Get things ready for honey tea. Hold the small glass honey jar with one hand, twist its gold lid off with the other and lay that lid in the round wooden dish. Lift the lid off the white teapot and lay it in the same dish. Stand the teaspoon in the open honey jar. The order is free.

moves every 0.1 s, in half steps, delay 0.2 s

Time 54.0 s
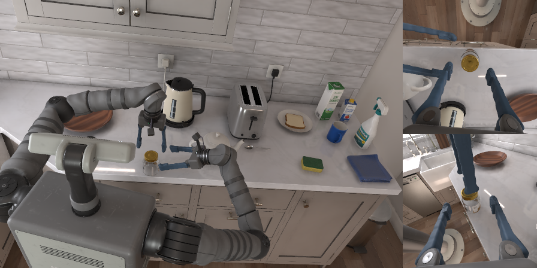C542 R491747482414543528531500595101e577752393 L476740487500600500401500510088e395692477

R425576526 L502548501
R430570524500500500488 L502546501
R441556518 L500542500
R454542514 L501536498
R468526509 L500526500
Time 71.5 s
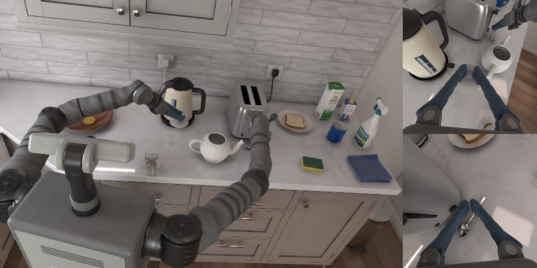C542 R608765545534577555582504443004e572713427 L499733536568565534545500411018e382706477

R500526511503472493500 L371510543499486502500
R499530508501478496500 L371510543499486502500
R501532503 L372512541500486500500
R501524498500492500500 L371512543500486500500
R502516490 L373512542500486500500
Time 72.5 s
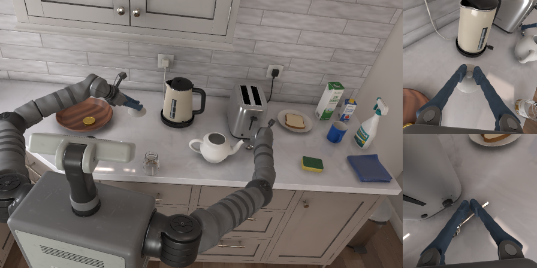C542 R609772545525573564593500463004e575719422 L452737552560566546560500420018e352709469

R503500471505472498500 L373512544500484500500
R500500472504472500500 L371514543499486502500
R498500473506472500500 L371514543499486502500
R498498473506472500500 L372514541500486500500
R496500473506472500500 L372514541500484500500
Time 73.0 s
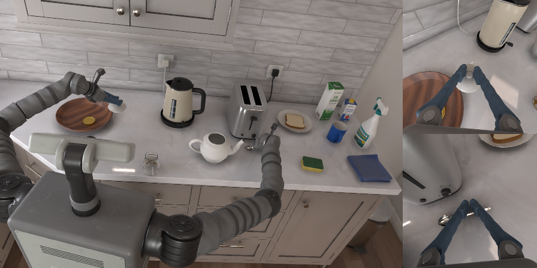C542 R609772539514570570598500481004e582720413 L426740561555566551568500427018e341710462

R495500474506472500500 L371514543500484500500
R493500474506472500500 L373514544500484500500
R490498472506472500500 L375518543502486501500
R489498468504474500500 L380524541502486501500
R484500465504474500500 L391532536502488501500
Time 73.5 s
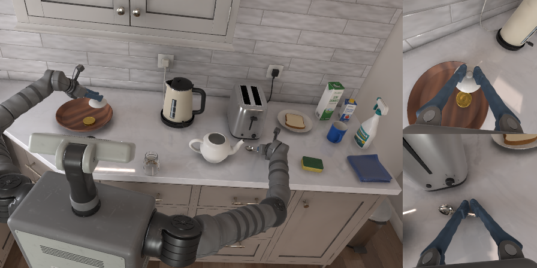C542 R608772534501567574600500499004e586722406 L401743569550566556575500434018e335711458

R479500461504472501500 L406540531500488500500
R469500460504474501500 L431546522
R461500457504478501500 L455548515
R468490466504484501500 L478540506
R480474479
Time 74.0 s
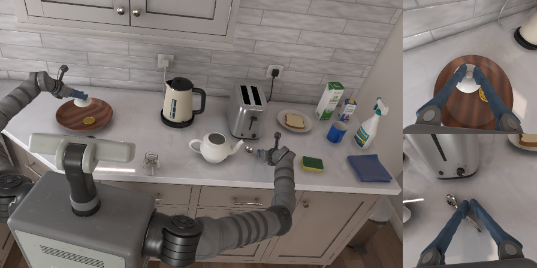C542 R604772527487565575599500517004e589723399 L382750576546566560580500439018e333713456

R484456491504492501500 L497512501
R477442497504492501540
R468442498504492501540
R467448497504492501540
R473464498504494501540
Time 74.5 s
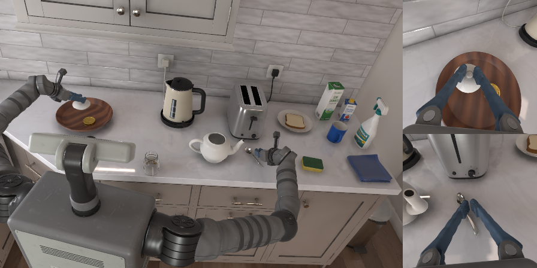C542 R599764524481563575597500524004e592721393 L380754576545566560580500440018e333715456

R484480498504496501540
R492492499502498501526
hold
hold
hold
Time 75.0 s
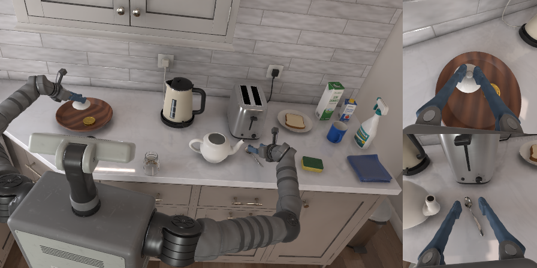C542 R595760523479562576596500527045e593720392 L380754576545566560580500440018e333715456

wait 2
R503504497500492500500 L500508500
R505508493500484500497 L500518500
R509514488500474500500 L500528500
R510518487500468500492 L500530500
R510524485500464500500 L500530500
R507528488500464500487 L500530500
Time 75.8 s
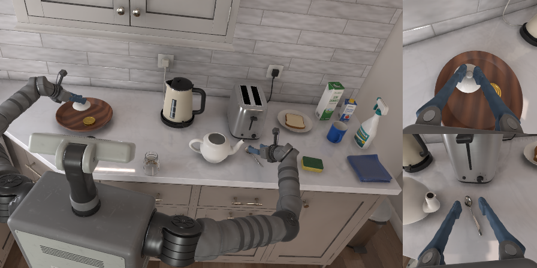C542 R596761522472562574594500535037e592721394 L380757576545566560580500440018e333716455

R502538494500472500500 L500528500
R497544501500484500496 L500524500
R497544503 L500520500
R497540501500498500500 L500518500
R499526502
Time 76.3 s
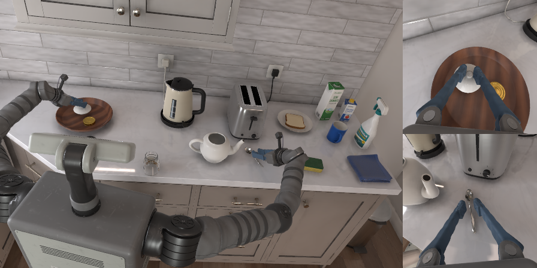C542 R597766521459562567585500552020e589722401 L380762576545566560580500440018e334718455

L500506500
hold
hold
R500502500500500500487 L500500500500500500527
hold
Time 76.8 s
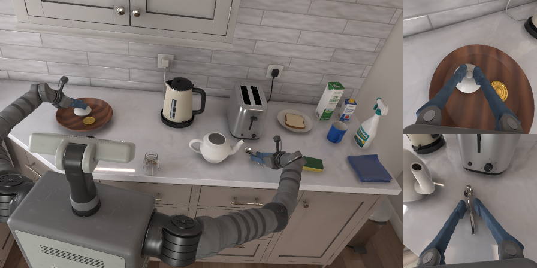C542 R597772521458562567585500553020e587724403 L380764577545566560580500440018e334719455

hold
hold
hold
hold
R500498500 L498498499500500500506
R500488500 L496482494
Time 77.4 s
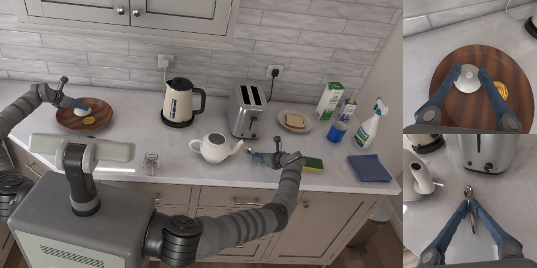C542 R597772521458561567585500553005e587724403 L380764577545566560580500440045e334719455

R500474500 L493462491500500500512
R501456498 L488440482
R501444498 L482426476500500500525
R500440500 L477412467
R498446499 L469400460500500500534
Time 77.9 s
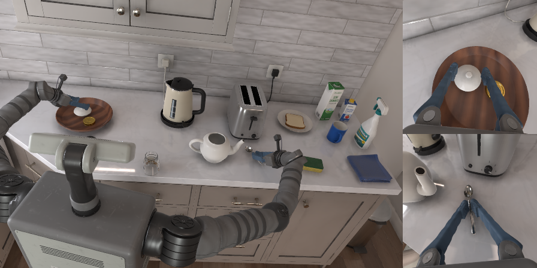C542 R597769521458562567585500553005e588723402 L379759575545565561580500440063e332717454

R498462499 L466394454
L467394453500500500520
L471410458
L478430468
L486456481
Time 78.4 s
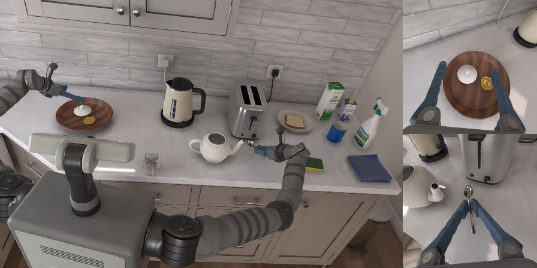C542 R597759521458562567585500553005e590719401 L373738567545565561580501440124e322708447

L491478490
hold
hold
hold
R490480503493500495500
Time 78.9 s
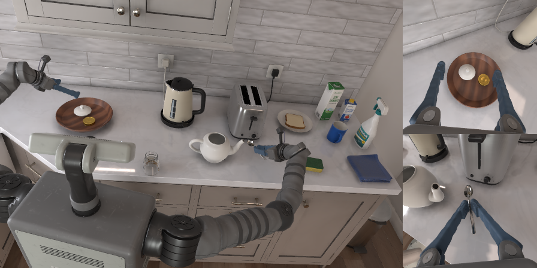C542 R597759521458561567585500553005e590719401 L371731564545565561580500440124e321706445

R476456506483502489500
R454420508471502482500
R435396506458502475500
R415380503452502470500
R403376496447500466500
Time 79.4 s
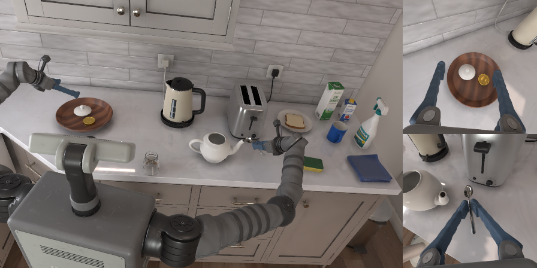C542 R591750522463572559585500553005e589711404 L371731564545565561580500440124e321706445

R387382485445500465500
R376394476447498466500
R361412466449498467500
R351430458452496470500
R343450451457494472500
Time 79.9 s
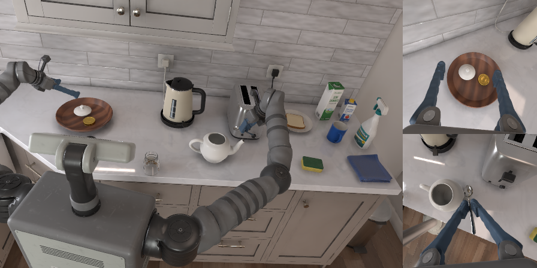C542 R571730520480593532585500553005e582692417 L371731564545566561580500440124e321706445

R341466445460492476500
R339484438466490478500
R340498436470490479500
R340508432471490480500
R342512433472490483500
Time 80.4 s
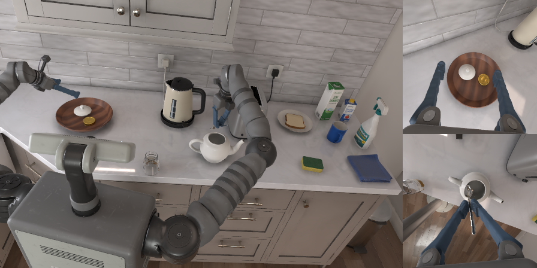C542 R541721510497600505583500556005e568676428 L371731564545565561580500440124e321706445

R340514432474490483500
R342512433474490483500e409484550
R341512430475490481500
R342514431475490481500
R345514434477490482500
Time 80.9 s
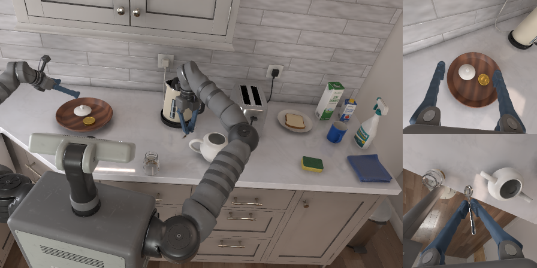C542 R510723497510599488579499562005e553670437 L371731564545565561580500440124e321706445

R357518439479490483500
R388530451484494487500
R425540468488496491500
R462536483
hold
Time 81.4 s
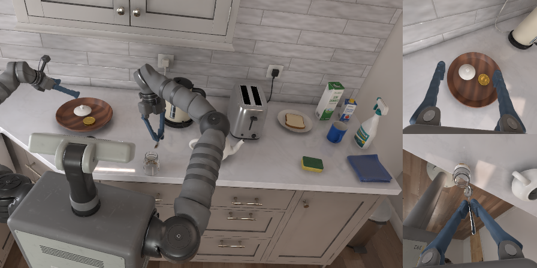C542 R482727486523594475574499567005e531668446 L371731564545565561580500440124e321706445

hold
hold
hold
hold
R501518503
R500540504
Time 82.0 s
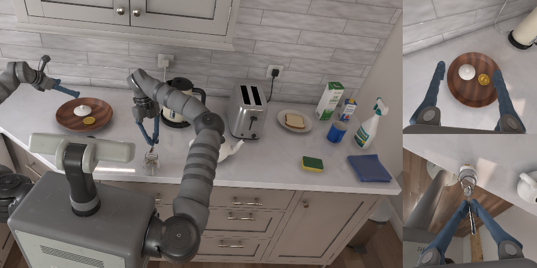C542 R479731484524593474574500567005e527671447 L371731564545565561580500440124e321706445

R500562506
R498574506e505558515
R493574506
R493572508
R493560506
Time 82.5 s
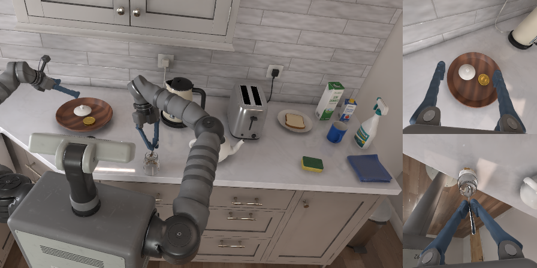C542 R478740485524593474574500567005e527676449 L371731564545565561580500440124e321706445

R496548505
R497530501
R499516502500500500507
R500504500
hold
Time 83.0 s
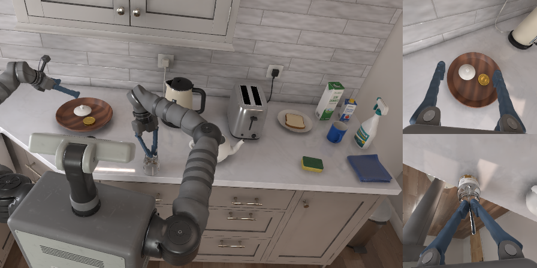C542 R477750486524593474574500567005e527685451 L371731564545565561580500440124e321706445

hold
hold
hold
hold
hold
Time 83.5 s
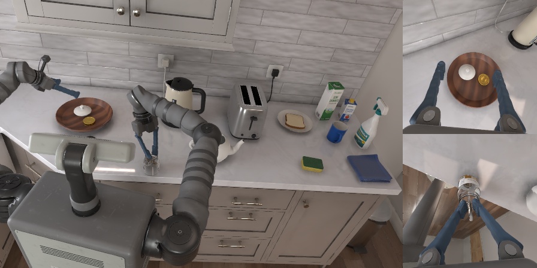C542 R477751486524593473574500567013e527685451 L371731564545565561580500440124e321706445

R500480500
R500458500500500500516
R500432500
R502420494504502501540
R511420468512512509540
R523430436521526517540e619502466
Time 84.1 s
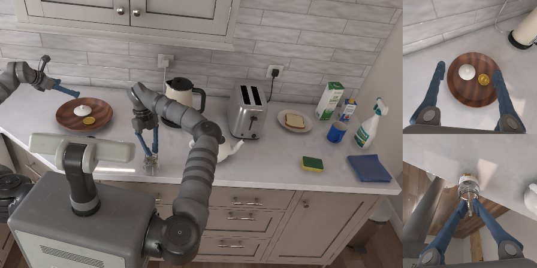C542 R478744486524593474574500567020e526679450 L371731564545565561580500440124e321706445

R538446403533542524540
R548462386540550529540
R547474392540548524530
R539484412533540520500
R524492445521526513500
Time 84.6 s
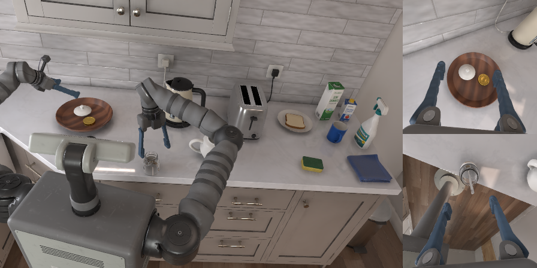C542 R482733474510598486585499553110e547682443 L371731564545565561580500440124e321706445

R512498470
hold
hold
hold
hold
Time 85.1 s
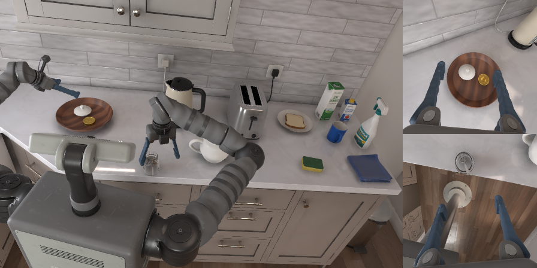C542 R487731462499600501593500537124e563689436 L371731564545565561580500440124e321706445

hold
hold
hold
hold
hold
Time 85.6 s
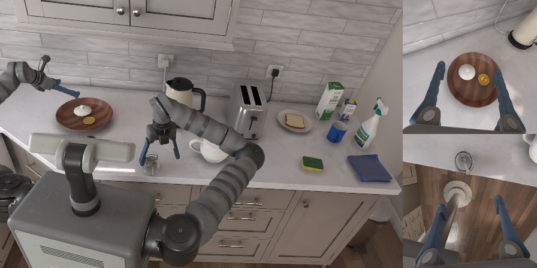C542 R487731462500600500593500537124e563689436 L371731564545565561580500440124e321706445

hold
hold
hold
hold
hold
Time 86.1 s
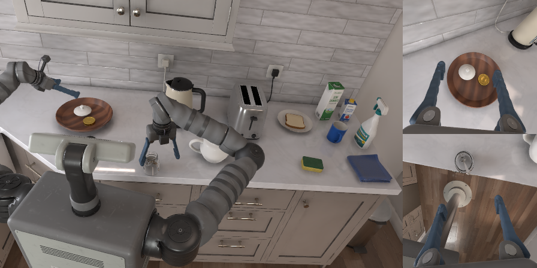C542 R487731462500600500593500537124e563689436 L371731564545565561580500440124e321706445

done
